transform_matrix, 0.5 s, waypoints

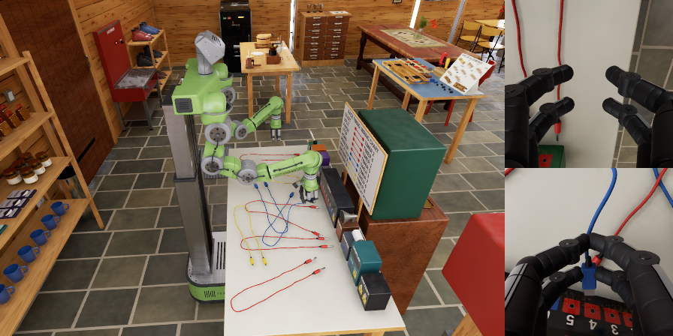R 497 -196 880, -1 0 -100, -36 93 1, 0, tips 18 -4 146, 18 5 148, -18 12 145, -18 -13 146. L 399 412 902, 0 0 -100, 0 100 0, 30, tips 18 23 147, 18 -23 147, -18 -23 147, -18 23 147. Base. Camera 186 -1363 1918, 2 82 -57, 100 -5 -3
right matrix: -0.932 -0.362 -0.008 0.497 -0.362 0.932 0.004 -0.196 0.006 0.006 -1.000 0.880; gripper: 0.000; thumb: 0.018 -0.004 0.146; index: 0.018 0.005 0.148; middle: -0.018 0.012 0.145; ring: -0.018 -0.013 0.146
left matrix: -1.000 -0.001 -0.004 0.399 -0.001 1.000 0.000 0.412 0.004 0.000 -1.000 0.902; gripper: 0.030; thumb: 0.018 0.023 0.147; index: 0.018 -0.023 0.147; middle: -0.018 -0.023 0.147; ring: -0.018 0.023 0.147
base: 0.000 0.000 0.000

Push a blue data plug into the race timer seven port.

right matrix: -1.000 -0.002 -0.003 0.526 -0.002 1.000 -0.003 -0.257 0.003 -0.003 -1.000 0.854; thumb: 0.018 0.033 0.116; index: 0.018 -0.046 0.097; middle: -0.018 -0.036 0.106; ring: -0.018 0.036 0.105
left matrix: -1.000 -0.001 -0.004 0.399 -0.001 1.000 0.000 0.412 0.004 0.000 -1.000 0.903
